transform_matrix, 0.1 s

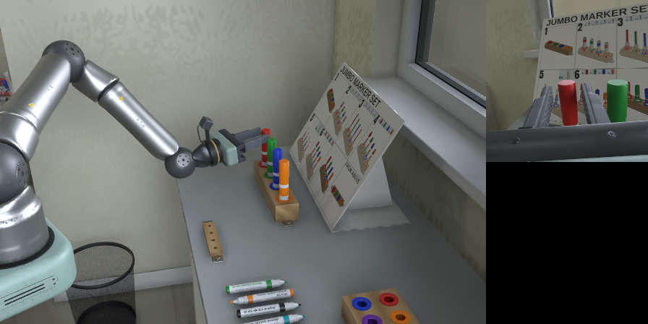R 690 -10 134, 97 -23 11, -23 -97 0, 36. Base. Camera -209 -1051 763, 56 69 -46, 77 -64 -2
matrix: -0.104 -0.227 0.968 0.690 0.022 -0.974 -0.226 -0.010 0.994 -0.002 0.106 0.134; gripper: 0.036
base: 0.000 0.000 0.000

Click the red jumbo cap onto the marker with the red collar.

matrix: -0.107 -0.228 0.968 0.660 0.021 -0.974 -0.228 -0.004 0.994 -0.004 0.109 0.161; gripper: 0.076
